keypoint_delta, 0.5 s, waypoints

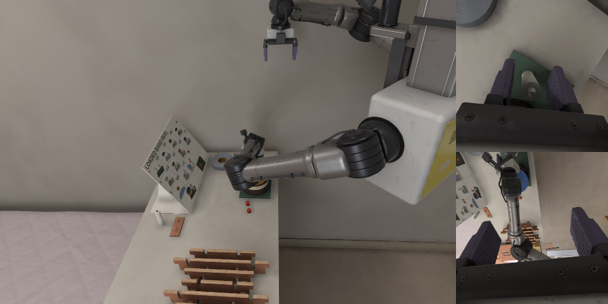R 150 413 1151, -5 100 -4, 99 5 -10, 94. L 6 899 1171, -12 85 52, 98 0 21, 44. Base. Camera 987, -7 59 81, 99 12 0

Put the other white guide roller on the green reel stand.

L495458484499499501499500499 B500500500
